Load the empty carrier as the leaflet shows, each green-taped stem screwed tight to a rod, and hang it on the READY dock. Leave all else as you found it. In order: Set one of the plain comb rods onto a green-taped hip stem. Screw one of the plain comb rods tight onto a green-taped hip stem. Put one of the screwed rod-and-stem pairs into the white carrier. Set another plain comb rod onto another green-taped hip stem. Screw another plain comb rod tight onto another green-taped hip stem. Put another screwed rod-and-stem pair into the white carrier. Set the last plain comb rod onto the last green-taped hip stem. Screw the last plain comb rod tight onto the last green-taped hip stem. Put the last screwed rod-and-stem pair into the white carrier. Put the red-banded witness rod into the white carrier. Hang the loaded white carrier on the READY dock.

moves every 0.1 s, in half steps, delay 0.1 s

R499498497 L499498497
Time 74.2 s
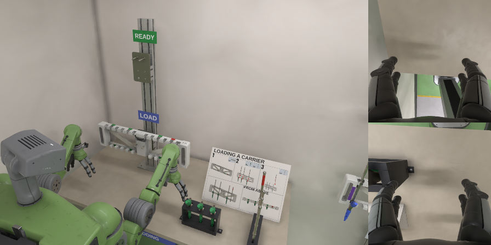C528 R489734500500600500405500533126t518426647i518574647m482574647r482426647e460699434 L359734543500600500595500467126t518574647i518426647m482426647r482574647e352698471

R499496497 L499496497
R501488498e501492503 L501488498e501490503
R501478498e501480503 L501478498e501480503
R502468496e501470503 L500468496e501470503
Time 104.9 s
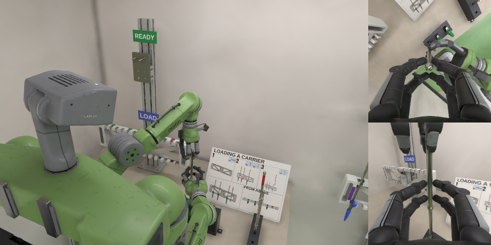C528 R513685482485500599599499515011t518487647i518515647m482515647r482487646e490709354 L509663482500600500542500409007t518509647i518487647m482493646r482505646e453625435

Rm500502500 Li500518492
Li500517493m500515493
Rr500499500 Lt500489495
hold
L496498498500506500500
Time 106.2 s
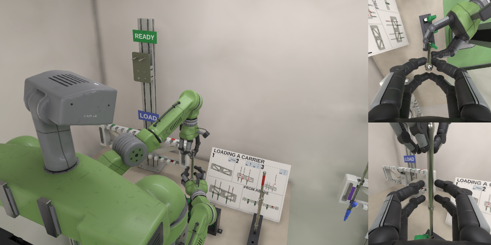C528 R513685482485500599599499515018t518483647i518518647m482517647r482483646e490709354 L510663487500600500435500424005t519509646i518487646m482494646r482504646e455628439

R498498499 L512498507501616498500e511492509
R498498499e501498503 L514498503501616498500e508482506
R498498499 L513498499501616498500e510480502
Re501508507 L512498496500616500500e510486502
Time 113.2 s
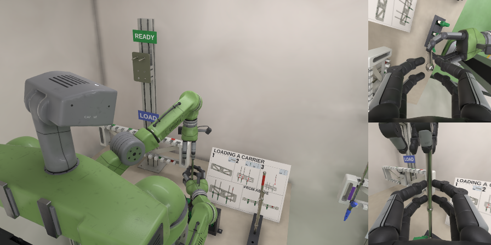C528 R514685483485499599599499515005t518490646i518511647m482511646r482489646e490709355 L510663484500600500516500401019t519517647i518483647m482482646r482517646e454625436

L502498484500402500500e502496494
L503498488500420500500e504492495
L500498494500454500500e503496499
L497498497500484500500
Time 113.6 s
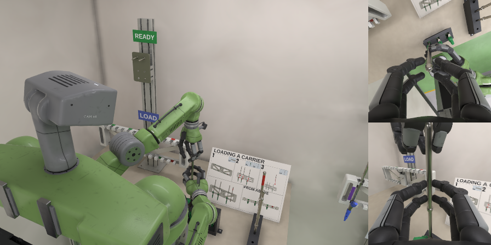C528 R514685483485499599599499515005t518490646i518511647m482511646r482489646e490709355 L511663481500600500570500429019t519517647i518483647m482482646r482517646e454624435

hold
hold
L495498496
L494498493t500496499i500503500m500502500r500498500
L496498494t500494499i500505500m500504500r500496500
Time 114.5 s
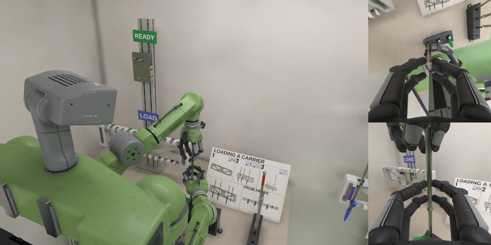C528 R514685483485499599599499515005t518490646i518511647m482511646r482489646e490709355 L511663481500600500575500434009t519511647i518487647m482487646r482513646e454624434

Lm500504500r500496500
Lt500501500m500505500r500496500
Lr500496500
Lm500505500r500496500
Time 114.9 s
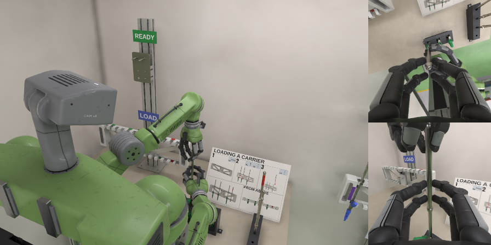C528 R514685483485499599599499515005t518490646i518511647m482511646r482489646e490709355 L511663481500600500575500434010t519511647i518486646m482491646r482509646e454624434

Lt500499500m500501500r500499500
Lt500494498i500507498m500506497r500494497
Lt500489496i500514495m500512494r500488494
Lt500488495i500517493m500516492r500484492
hold
Lt500489495i500516493
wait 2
Rt500510496i500485494m500486494r500514494 L494500498
Rt500503499i500495498m500495498r500505498
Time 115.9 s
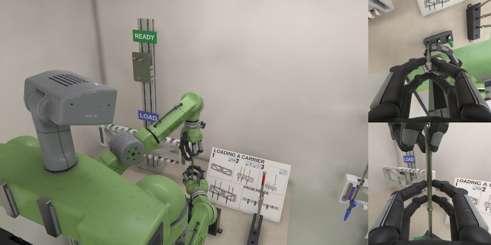C528 R514685483485499599599499515005t518490646i518511647m482511646r482489646e490709355 L511663481500600500575500434005t519509646i518488646m482495646r482506646e454624434

Rt500499500i500501500m500501500r500499500
Rt500499500i500501500m500501500r500499500
Rt500499500i500502500m500502500r500499500
Rt500498500i500502500m500502500r500498500
Rt500496500i500505500m500504500r500496500
Rt500496500m500504500r500495500
Rr500497500
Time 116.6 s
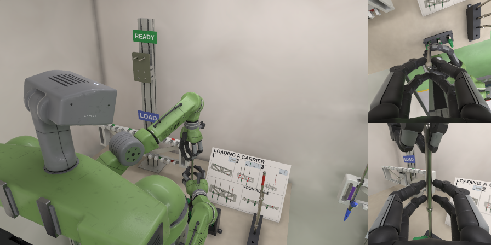C528 R514685483485500599599499515013t518486647i518514647m482514647r482486646e490709355 L511663481500600500575500434005t519509646i518488646m482495646r482506646e453624434

hold
Rm500501500
hold
L496500498500506500500
L495500502500530500500
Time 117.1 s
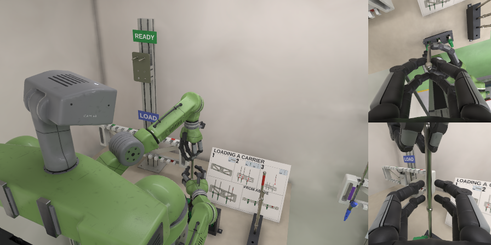C528 R514685483485500599599499515019t518483647i518518647m482517647r482483647e490709355 L511663481500600500574500432005t519509646i518488646m482495646r482506646e453624434

L491500505500560500500
L489500511500588500500
L488500512500606500500
R496500498 L491500516500614500500
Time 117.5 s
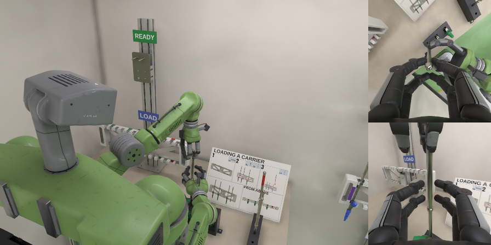C528 R514685483485500599599499515019t518483647i518518647m482517647r482483647e490709355 L510663482500600500533500406005t519509646i518488646m482495646r482506646e454626436

L496500516500616500500
L500500515500614500500
L503500514500616500500
L506500511500614500500
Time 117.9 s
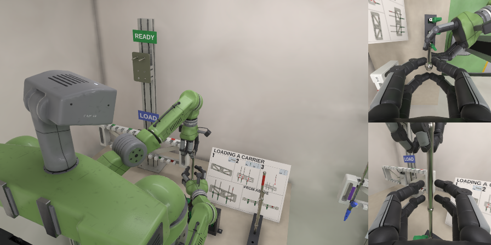C528 R514685483485500599599499515019t518483647i518518647m482517647r482483647e490709355 L510663486500600500452500412005t519509646i518488646m482495646r482506646e455628439

L510500508500614500500
L512498507501616498500e511488509
R497498497e500496500 L514498503501616498500e509480504
L513500499501614498500e510484502
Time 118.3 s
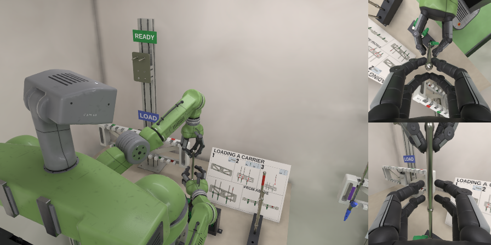C528 R514685483485500599599499515019t518483647i518518647m482517647r482483647e490708355 L513663488500600500402500479005t519509646i518488646m482495646r482506646e457627441

Re501500503 L513500495500614500500e511490500
L512500492502616501500e512494498
Re501502503 L511500489501618498500e508498497
L508498486501616498500e506502496
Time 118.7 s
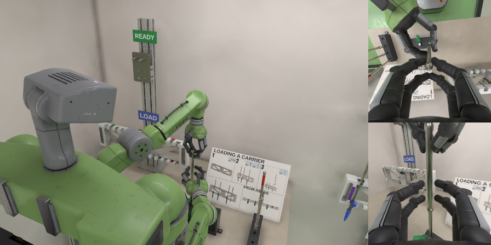C528 R514685483485500599599499515019t518483647i518518647m482517647r482483647e490708355 L517663487500600500426500567005t519509646i518488646m482495646r482506646e460624440

L504498484501616498500e505506493
L501500483500616500500e503508493
L497500481500616500500e501508492
L493498480500614500500e498508490
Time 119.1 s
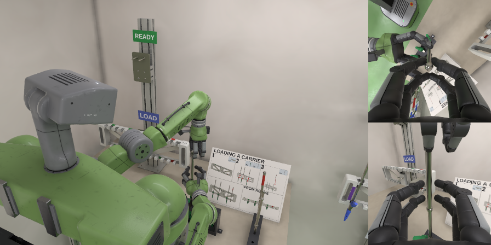C528 R514686483485500599599499515019t518483647i518518647m482517647r482483647e490709355 L519663484500600500502500600005t519509646i518488646m482495646r482506646e460625439

Re502502505 L491500481500614500500e496508490
L487500484500614500500e493506491
R497498497e501500503 L485498485500614500500e492512492
Re502498501 L481500488500616500500e492514494
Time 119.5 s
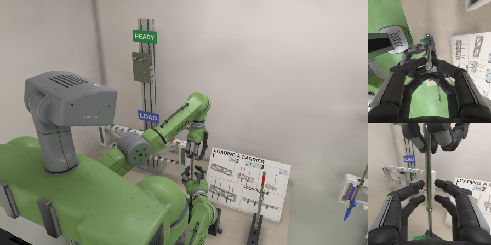C528 R514685483485500599599499515019t518483647i518518647m482517647r482483647e490709355 L517663481500600500576500565005t519509646i518488646m482495646r482506646e459627436

L480500490500614500500e489508495
L481500494500598500500
L483500495500578500500
L488500497499546502500
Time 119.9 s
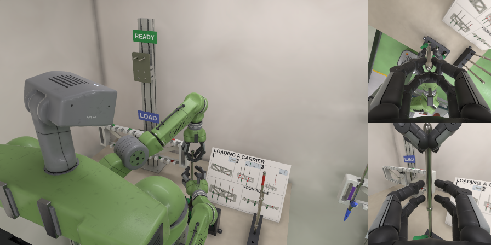C528 R514685483485500599599499515019t518483647i518518647m482517647r482483647e490709355 L514663480500600501600500499005t519509646i518488646m482495646r482506646e457629435

hold
hold
hold
Rt500506500i500494500m500495500r500505500
R496496500
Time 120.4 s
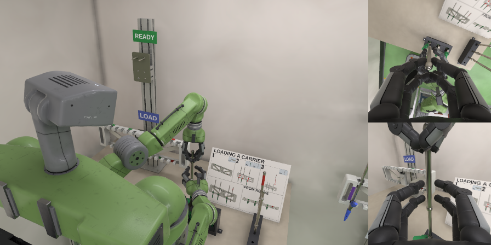C528 R514685483485500599599499515019t518483647i518518647m482517647r482483647e490709355 L514663480500600500600500492005t519509646i518488646m482495646r482506646e457628435

Rt500506500i500494500m500495500r500505500
Rt500501500i500494500m500495500r500505500
R498500499i500498499m500495500r500505500
Rt500503498i500497498m500498499r500502499 Lt500492496i500512495m500511495r500489495
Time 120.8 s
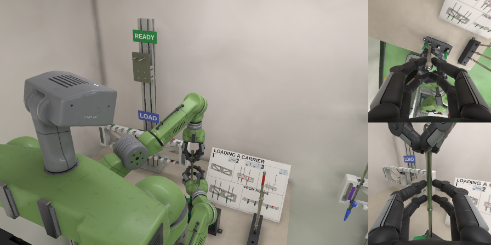C528 R514685483485499599599499515009t518487647i518512647m482512647r482487648e490709355 L514663480500600500600501492005t519509646i518488646m482495646r482506646e457628435

R496500498t500509496i500490495m500492496r500509496 L496498498t500497499i500504499m500504499r500496499
Rt500514494i500483492m500485492r500516492 Lt500501500i500499500m500499500r500501500
Rt500516493i500479490m500481490r500520490 Lt500501500i500499500m500499500r500501500
Rm500481491 Lt500502500i500498500m500498500r500502500
Lt500502500i500498500m500498500r500502500
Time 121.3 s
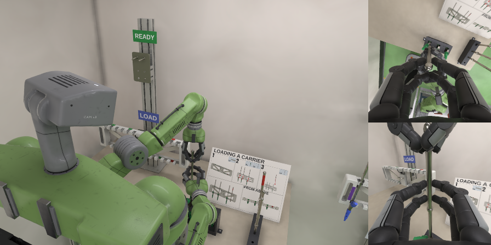C528 R514685483485499599599499515005t518489646i518511646m482511646r482489646e490709355 L514663480499600500600501492009t519511647i518486646m482493646r482507646e457628435

Lt500506500i500494500m500493500r500507500
Lm500491500r500508500
Li500497500r500507500
Li500501500r500505500
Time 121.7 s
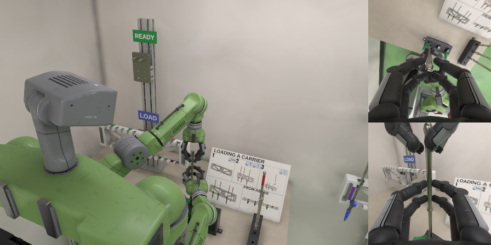C528 R514685483485499599599499515005t518490646i518511646m482511646r482489646e490709355 L514663480499600500600501492018t519516647i518481646m482488646r482513646e457628435

hold
Lm500499500
L496500498501496498500
L501500498501470498500
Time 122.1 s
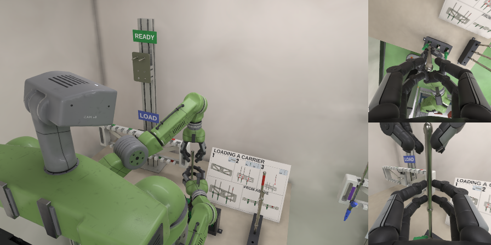C528 R514685483485499599599499515005t518490646i518511646m482511646r482489646e490709355 L514663480500600500600500492019t519517647i518482646m482483646r482517646e457628435

L504498500498440499500
L510496502498412499500
L511498505500394500500e508478506
L512498507502388501500e512488507
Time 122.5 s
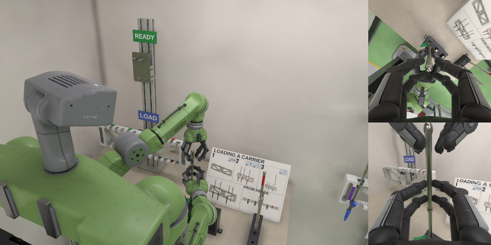C528 R514685483485499599599499515005t518490646i518511646m482511646r482489646e490709355 L516663480500600499591500541019t519517647i518482646m482483646r482517646e457625435

L509498510500386500500e511494511
Re501498503 L505500513501384498500e508492512
Re501504503 L500500515501384498500e504490510
Re503506503 L498498514500386500500e504492512
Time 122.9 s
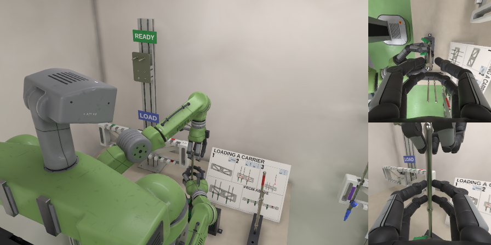C528 R514685483485499599599499515005t518490646i518511646m482511646r482489646e490708355 L518663483500600500530500595019t519517647i518482646m482483646r482517646e459623437

Re503512508 L496496516500386500500e504496512
L491498516500386500500e500498511
L488500514500384500500e496500509
Re501496503 L485496511502384501500e493502506
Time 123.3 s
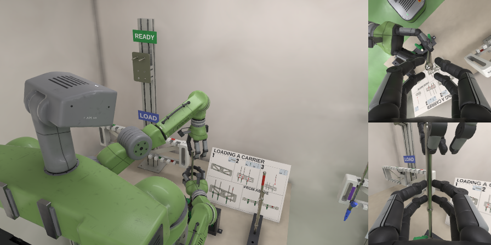C528 R514685483485499599599499515005t518490646i518511646m482511646r482489646e490710355 L517663487500600500440500580019t519517647i518482646m482483646r482517646e459621440

L482500508500384500500e491506505
Re501500503 L479498504501384498500e490504504
Re501498503 L478498502500386500500e488508502
Re501496503 L477500497500386500500e489508500
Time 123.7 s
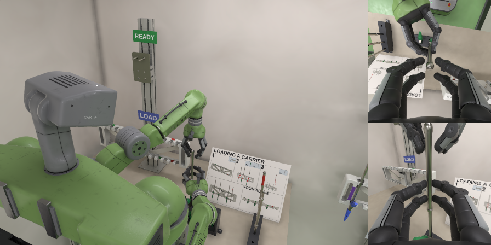C528 R514685483485499599599499515005t518490646i518511646m482511646r482489646e490709355 L514663489500600500400500507019t519517647i518482646m482483646r482517646e457622440

Re501496503 L481500494500386500500e490508498
Re501496503 L480500490500384500500e491510496
L481498488500384500500e491510496
Re501500503 L485500485498384499500e492508494
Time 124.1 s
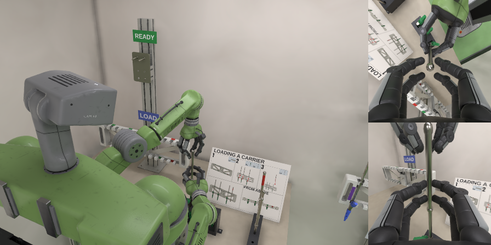C528 R514685483485499599599499515005t518490646i518511646m482511646r482489646e490709355 L511663487500600501429501430019t519517647i518482646m482483646r482517646e455625439

L488498482498384499500e494506493
Re501500503 L491498481500384500500e495502491
L495500481499386502500e499502491
Re501498503 L499498480500386500500e501500492
